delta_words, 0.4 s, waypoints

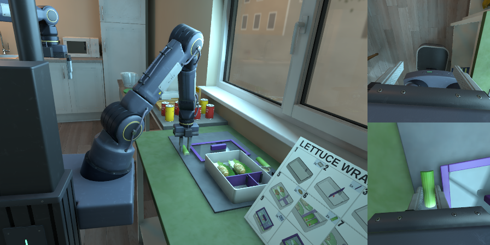R 30 508 1003, 0 100 0, 97 0 25, 26. L -518 187 967, 0 100 0, 98 0 18, 110. Base. Camera 530, 2 35 94, 100 -5 0

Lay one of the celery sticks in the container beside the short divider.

R up 20 tipaway 0 close 4 L right 0 tipaway 0 B500500500
